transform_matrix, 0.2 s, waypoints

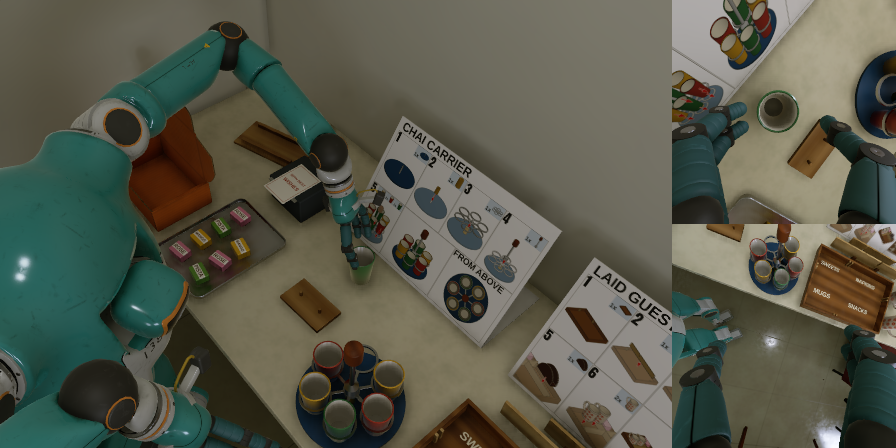R 305 -206 1109, 33 26 -91, 90 -38 22, 126, tips 0 -75 146, 12 74 147, -12 74 147. L 445 318 852, 29 -19 -94, -10 -98 17, 81, tips 0 50 145, 12 -49 147, -12 -48 147. Base. Camera 476 -507 1894, -6 64 -76, 99 11 1
right matrix: 0.292 0.896 0.334 0.305 0.887 -0.385 0.257 -0.206 0.358 0.221 -0.907 1.109; gripper: 0.126; thumb: 0.000 -0.075 0.146; index: 0.012 0.074 0.147; middle: -0.012 0.074 0.147
left matrix: 0.952 -0.101 0.290 0.445 -0.045 -0.980 -0.193 0.318 0.304 0.170 -0.937 0.852; gripper: 0.081; thumb: 0.000 0.050 0.145; index: 0.012 -0.049 0.147; middle: -0.012 -0.048 0.147
base: 0.000 0.000 0.000

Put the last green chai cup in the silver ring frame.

right matrix: 0.293 0.896 0.334 0.306 0.887 -0.385 0.256 -0.206 0.358 0.221 -0.907 1.109
left matrix: 0.954 -0.093 0.285 0.444 -0.038 -0.980 -0.194 0.319 0.298 0.175 -0.939 0.849; index: 0.012 -0.048 0.147; middle: -0.012 -0.049 0.147
